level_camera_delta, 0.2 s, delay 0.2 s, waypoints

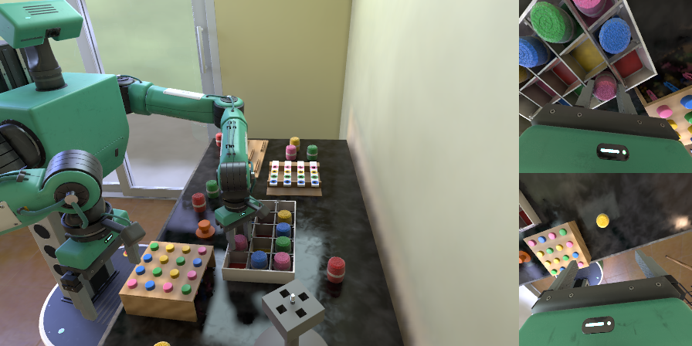R -268 444 388, 0 100 0, -28 0 -96, 110. L -77 624 684, 0 100 1, -78 0 -63, 42. Base. Camera 684, -2 51 86, 100 4 0

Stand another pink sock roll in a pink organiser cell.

R500500500500500500500 L500502500499499499511 B500500500
